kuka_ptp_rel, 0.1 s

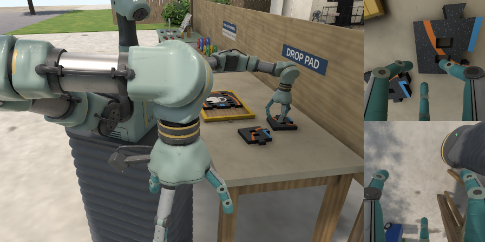R joints -8 123 17 110 -89 102 84, 365 -417 1158, 0 0 -100, 0 100 0, 142, tips 0 -82 147, 71 41 147, -71 41 147. L joints 84 65 -91 64 -119 105 15, 485 553 907, -7 -6 -100, 65 75 -9, 56, tips 0 41 146, 29 -17 146, -29 -17 146. Torso joints 378. Base. Camera 494 -722 1498, -34 83 -45, 93 37 -2

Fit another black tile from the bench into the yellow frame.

L: PTP_REL {A1 -0.03, A2 0.00, A3 0.01, A4 0.06, A5 0.00, A6 -0.02, A7 0.07}
L: GRIP(59.5)
L: SET_thumb({thumb_x 0.0, thumb_y 1.0, thumb_z 0.1})
L: SET_index({index_x 4.2, index_y -2.4, index_z 0.9})
L: SET_middle({middle_x -4.5, middle_y -2.5, middle_z 0.9})
